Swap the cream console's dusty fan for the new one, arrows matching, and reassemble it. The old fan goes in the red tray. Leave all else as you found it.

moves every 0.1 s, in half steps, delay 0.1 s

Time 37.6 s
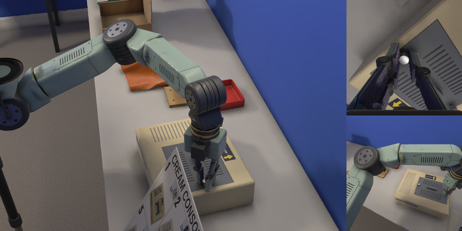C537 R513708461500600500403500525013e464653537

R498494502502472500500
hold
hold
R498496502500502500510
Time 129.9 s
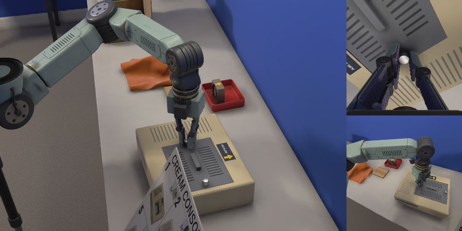C537 R503707499500600500416500554014e449657571

R502500500500626500500e514538502
R502500500500626500500
R502500500500624500500
R502498500500626500500e500502500
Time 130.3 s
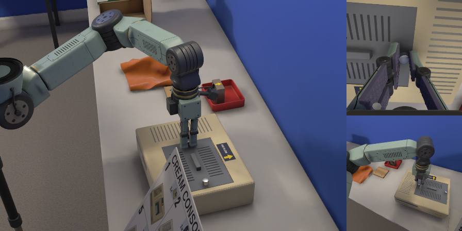C537 R503707499500600500490500599014e452664571

R502498500498626500500
R502498500498628500500e500498500
R502498498500626500500e498494500
R502498498500626498500
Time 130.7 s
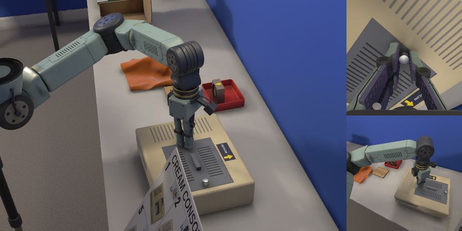C537 R503707499499600500571500570014e452664571

R502498498500626500500e500496498
R502498498500624500500e498490498
R502498498500626500500
R502498498498626500500e498496500
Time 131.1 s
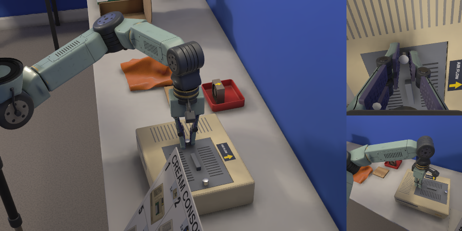C537 R503707499500600501599500489013e452664571

R500498498498628500500
R500498498500628500500e502504500
R500498498500626500500e498494500
R500498498500624500500
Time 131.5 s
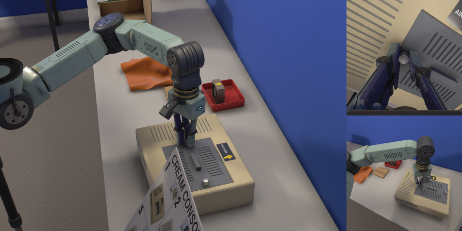C537 R503707499500600500553500415013e452664571

R500496498500624500500e500502500
R500496498500628500500e498494500
R500496500500618500500
R500496500500574500500
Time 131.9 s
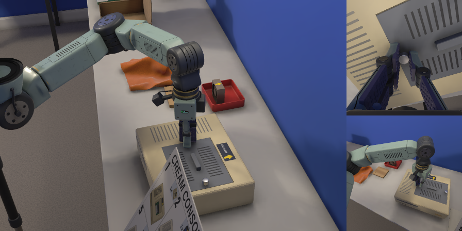C537 R503707499500600500467500406013e452664571

R500496500500530500500
hold
hold
R500496500500498500510
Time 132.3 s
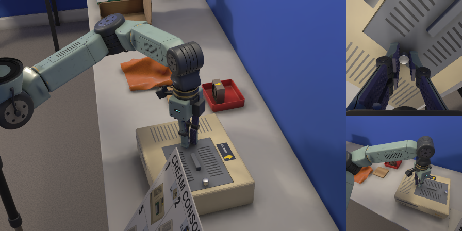C537 R503707499500600500446500416013e452665571

R500496500500488500509
R500496500500448500500
R500502500500404500500e490472500
R500502500500382500500
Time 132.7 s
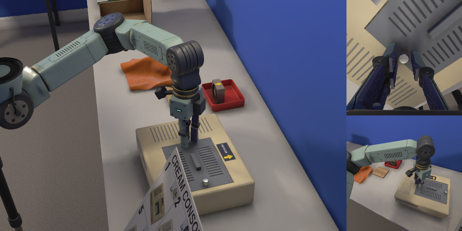C537 R503707499500600500468500405023e452662571

R500500500500376500500
R500500500500374500500
R500500500500374500500
R500500500500374498500e492482499
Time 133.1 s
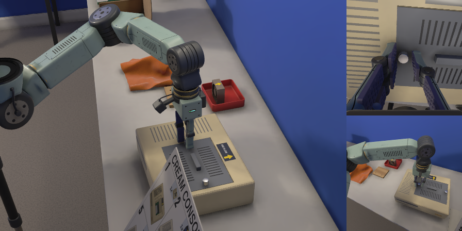C537 R503707499500600501553501415023e449655570

R500500502500376498500e494490501
R500500502498376500500e498500502
R500500500498376500500e500502502
R500500500500376500500e502506502
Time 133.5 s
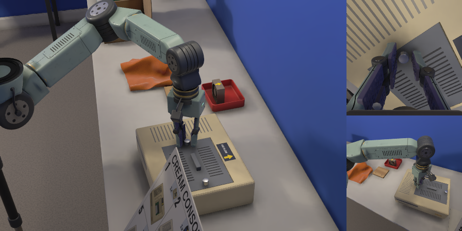C537 R503707499500600500599500486023e449655570

R500500500500374500500e502504500
R500500500500376500500e498496498
R500502502500374500500e502504500
R500500502500376500500
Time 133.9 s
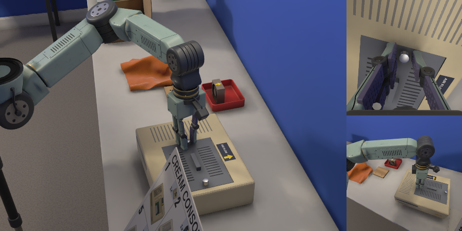C537 R503707499500600500573500569023e449655570

R500500500500374500500e502506502
R498500500500376500500
R500502498500374500500e502504500
R500500500500376500500e500500500
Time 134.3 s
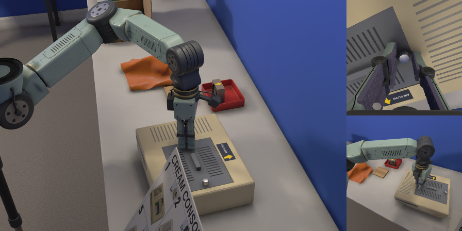C537 R503707499500600500492500600023e448654571

R500500498500376500500e500500500
R500500500500374500500e500502500
R500500500500378500500
R500500500500374500500e502504500
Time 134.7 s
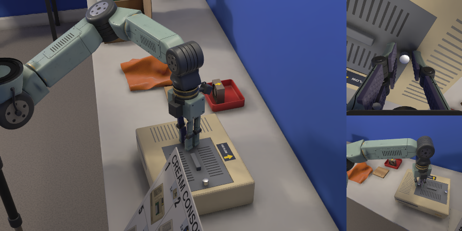C537 R503707499500600500418500558023e448654570

R500500500500382500485
R500502498500422500500
R500500500500466500500e498496500
R500498500498490500500
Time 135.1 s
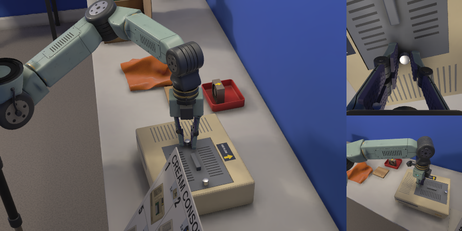C537 R503707499500600501400500494014e448653570

R500498500498504500500
R500498500500548500500
R500498500500594500500
R500498500500620500500
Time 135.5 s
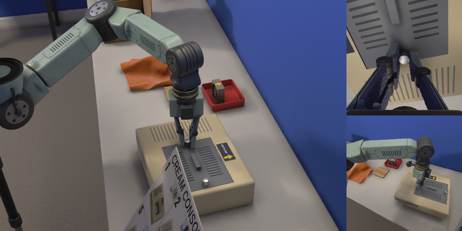C537 R503707499500600500401500513013e449656571

R502498500500626500500
R502498500500626500500
R502500500500624500500e514536500
R502500500500628500500e508522501
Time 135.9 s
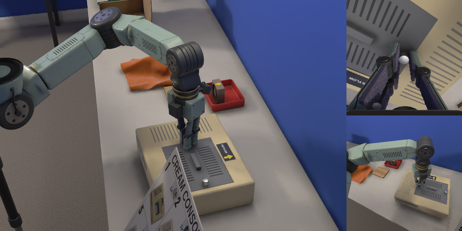C537 R503707499500600500447500585013e451663571

R502500500500628500500e500500500
R502500500500626500500
R502500500500626500500e500502500
R502500500500624500500e500500500
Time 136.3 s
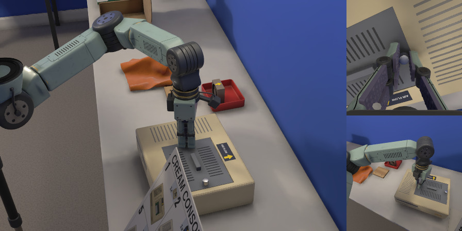C537 R503707499500600500534500594013e452664571

R502500498500628500500
R502500498500626500500e500498500
R502500498498628500500e498494500
R502500498498624500500
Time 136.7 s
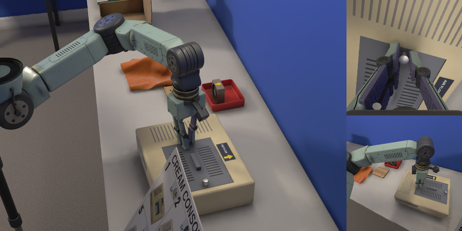C537 R503707499500600500594500533013e452664571

R502500498500628500500e498498500
R500500498500626500500
R500500498500626500500e502506500
R500500498500624500500e498494500
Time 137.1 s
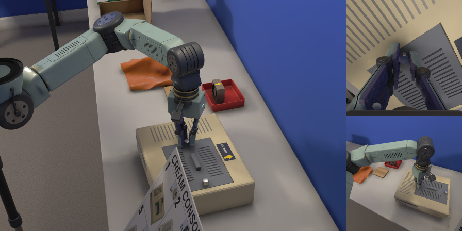C537 R503708499500600500584500446013e452665571

R500500498500624500500
R500500498500628500500e500506502
R500500498500626500500e496492501
R500500500500628500500
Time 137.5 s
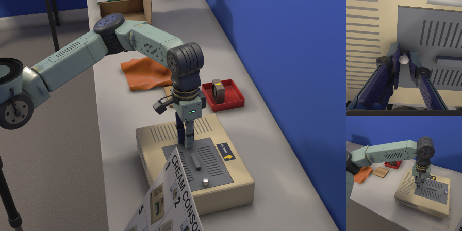C537 R503708499500600500511500401013e452664571

R500500500500618500500
R500500500500576500500
R500500500500530500500
hold
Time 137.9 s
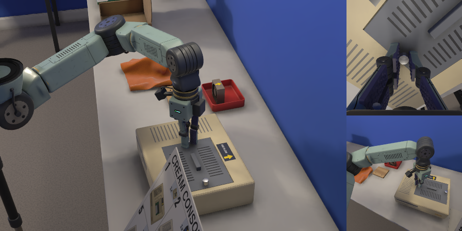C537 R503708499500600500447500415013e453667571

hold
R500500500500498500510
R500500500500488500500
R500498500500448500500
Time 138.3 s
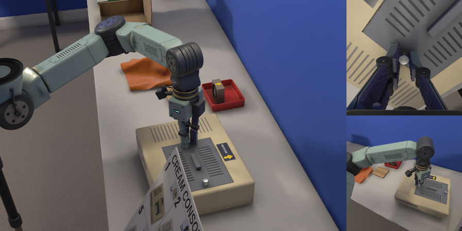C537 R503708499500600500447500415015e453666571

R500498500500404500500
R500500500498380500500
R502500500498376500500e488464500
R502500500500376500500
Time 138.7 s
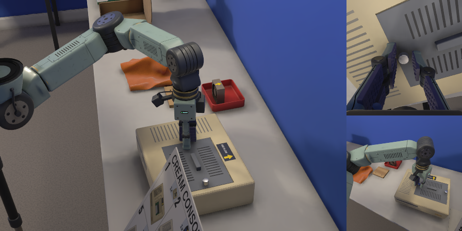C537 R503708499500600500511500401023e451661571

R500498500500376500500
R500500500500374500500
R500500502500374500500e494488499
R500500500500376500500e498498500
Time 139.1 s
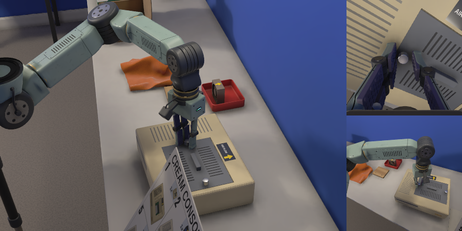C537 R504707499500600500584500446023e449655570

R500500500500374500500e500504502
R500498500500374500500e498498502
R500500500500376500500e496494501
R500500502500376500500e498502502
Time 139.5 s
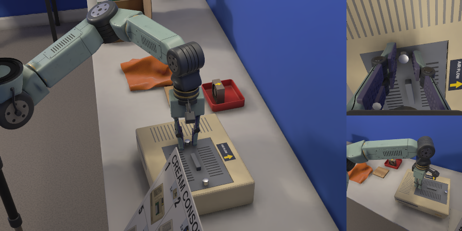C537 R504707499500600500595500530023e449655570

R500500502500374500500
R500500500500376500500e502506502
R498500500500376500500
R498502500500376500500e502506502
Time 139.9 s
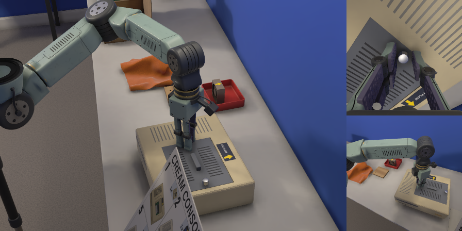C537 R503707499500600500536500593023e448655571

R500498502502376500500e500500500
R500500498500374500500e502504500
R500500500500376500500e500500500
R498500500500374500500e498494498
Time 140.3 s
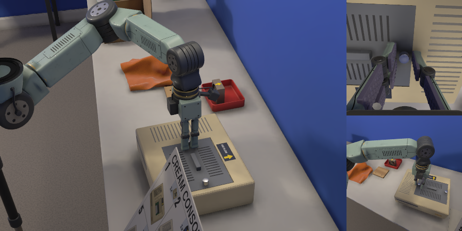C537 R503707499500600500451500587023e449655571

R500500500500374500500e500502500
R500500498500374500500
R500500498500382500485e493482497
R500498500500422500500
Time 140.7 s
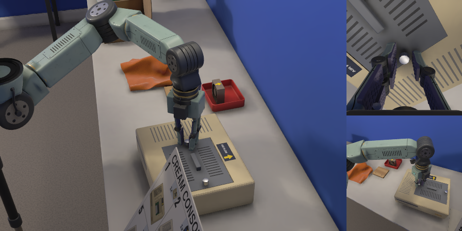C537 R503707499500600500401500516023e448652570

R500500500500466500500
R500500500500490500500
R500500500500504500500
R500500500500548500500
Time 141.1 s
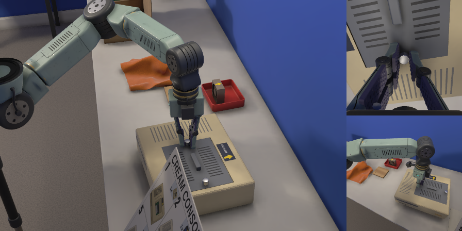C537 R503707499500600500400500491014e447651570

R500500502500596500494
R500502502500622500500
R502502500500626500500
R502502500500626500500
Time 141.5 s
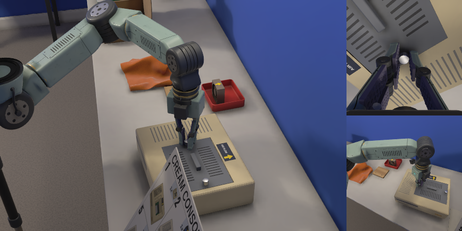C537 R503707499500600500416500554014e450658571

R502502500500626500500
R502502500500628500500e513542504
R502502500500628500500
R502502500498624500500e502506500
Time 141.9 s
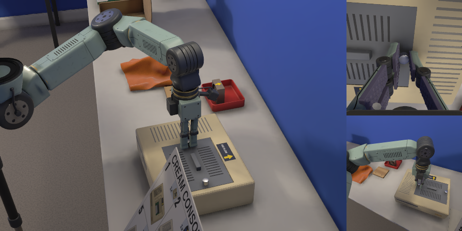C537 R503707499500600501490499599014e452665571

R502502500498626500500
R502502500500626500500e498496500
R502502498500626500500e498492500
R502502498500626500500
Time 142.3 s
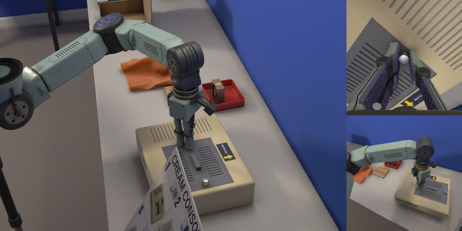C537 R503707499500600500572500570013e452664571

R502502498500624500500e500500500
R502502498500628500500e498498500
R502502498500628500500
R500502498498628500500e500500500
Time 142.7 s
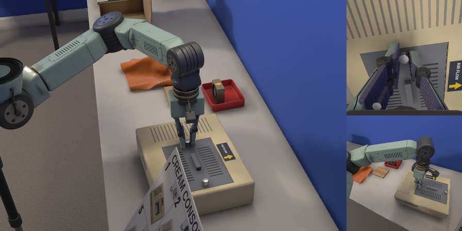C537 R503707499500600501599500489013e452664571

R500502498498626500500e498496500
R500502498500626500500
R500502498500626500500e500498500
R500502498500624500500
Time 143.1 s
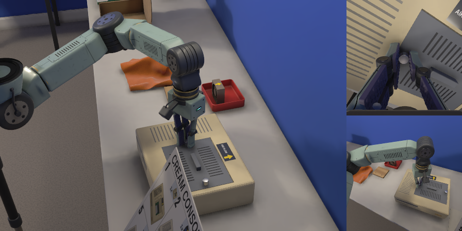C537 R503707499500600500553500415013e452664571

R500502498500626500500e502506500
R500502500500624500500e498496500
R500502500500618500500
R500502500500574500500e500500500
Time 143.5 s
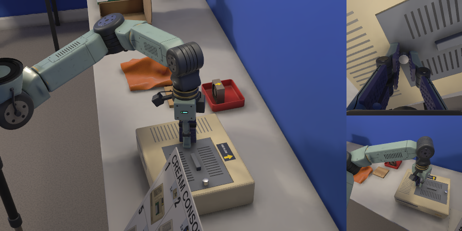C537 R503707499500600500467500406013e452664571

R500502500500532500500
hold
hold
R500502500500496500510
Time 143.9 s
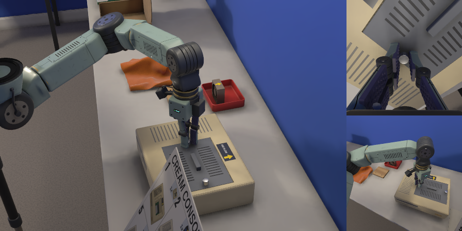C537 R503707499500600500446500416013e452664571

R500502500500486500509
R500500500500446500500
R502498500500404500500
R502498500500382500500
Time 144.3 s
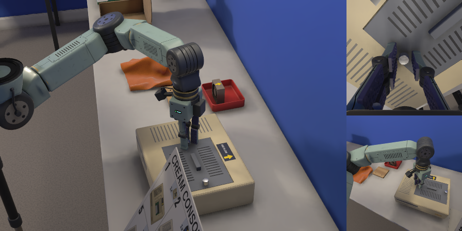C537 R503708499500600500468500405023e451662571

R500500500500376500500
R500500500500374500500
R500500500500376500500
R500500500500374500500e494486499
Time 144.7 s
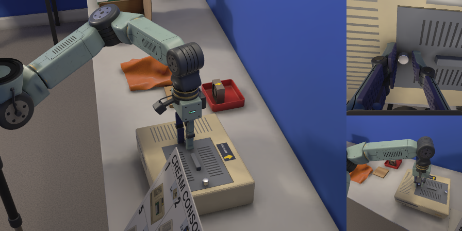C537 R504708499500600500553500415023e449655570

R500500500500376500500
R500500502500378500500e500504502
R500498502500378498500e501504504
R500500500500374500500e501504504
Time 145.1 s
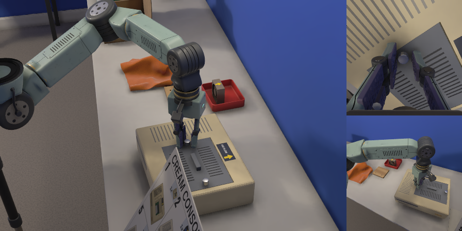C537 R503707499500600500599500487023e449655570

R500500500500374500500e500498500
R500500500500376500500e496494501
R500500502500376500500e500504502
R500498502500374500500
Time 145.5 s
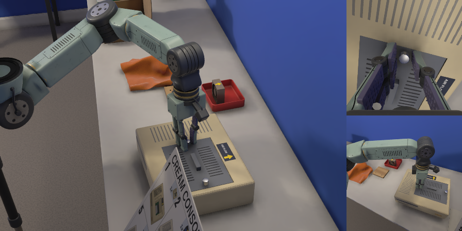C537 R504708499500600500573500568023e449655571

R500500500500374500500e500506502
R498500500500376500500e500500500
R498502498500376500500e504512501
R500500500500376500500e500498500
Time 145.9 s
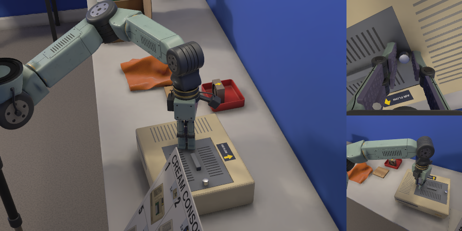C537 R503708499500600500493500600023e449655571

R500500500500374500500e502504500
R500500500500376500500e500500500
R500500498500376500500e500496498
R500500500500376500500e502500498
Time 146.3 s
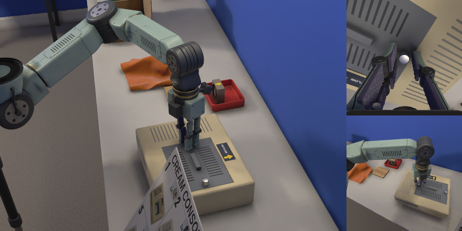C537 R503708499500600500418500557023e448655571

R500498500500382500485
R500500500500424500500
R500498500500466500500
R500500500500490500500
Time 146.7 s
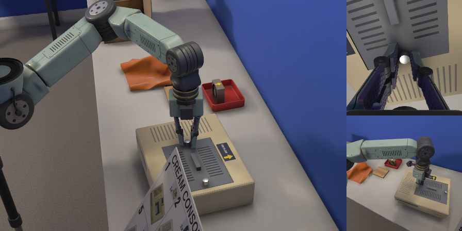C537 R503707499500600500400500493014e448653570

R500500500500504500500
R500500500500548500500
R502500500500594500500e513536506
R502500500500620500500
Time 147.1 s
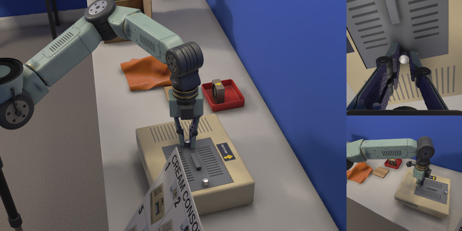C537 R503707499500600500401500513013e449656571

R502500500500624500500
R502500500500626500500
R502502500500628500500
R502502500500624500500
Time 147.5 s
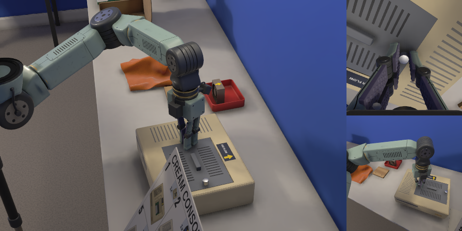C537 R503707499500600500447500585013e451663571

R502502500500626500500e502506500
R502502500500628500500
R502502500500626500500e502506500
R502502498500626500500e500494498
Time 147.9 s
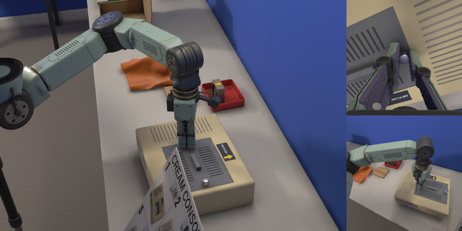C537 R503707499500600500534500594013e452665571

R502502498500624500500
R502502498500626500500e502504500
R502502498500626500500e500496498
R502502498500626500500
